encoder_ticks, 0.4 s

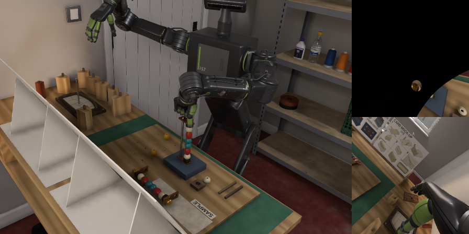R joints 123 71 -75 103 -89 101 -148, 418 -366 401, 0 0 -100, 100 0 0, 96, tips 15 -12 123, 21 106 124, 4 106 125, -13 107 122, -28 104 102. L joints 94 27 -79 57 123 -111 -99, 503 161 219, 0 0 -100, 77 64 1, 20, tips 17 -22 106, 17 -71 108, 7 -44 73, -10 -41 64, -22 -40 57. Torso joints 427. Base. Camera 1345 712 817, -70 -51 -50, -61 79 5
3445,2858,1189,3220,1035,3192,361,96,15,-12,123,21,106,124,4,106,125,-13,107,122,-28,104,102,3115,2351,1146,2696,3449,780,926,20,17,-22,106,17,-71,108,7,-44,73,-10,-41,64,-22,-40,57,427,0,0,2048

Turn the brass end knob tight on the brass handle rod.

3448,2855,1191,3216,1036,3197,360,96,15,-12,123,21,106,124,4,106,125,-13,107,122,-28,104,102,3118,2485,1136,2876,3461,1013,1248,19,17,-22,106,17,-70,108,7,-44,74,-10,-40,65,-21,-40,59,424,0,0,2048
